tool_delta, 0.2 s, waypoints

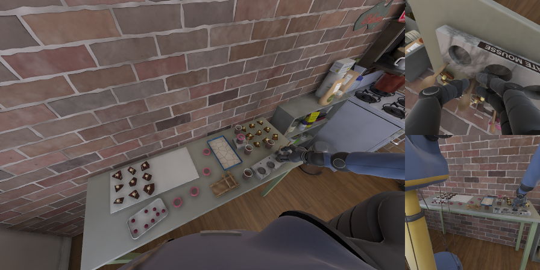R 543 821 554, -18 73 66, -73 35 -59, 13, tips 0 -18 177, 15 17 178, -15 18 178. Base. Camera 883, 0 76 65, 100 1 0

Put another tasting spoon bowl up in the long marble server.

R497499502498505497501t500500500i500500500m500500500 B500500500
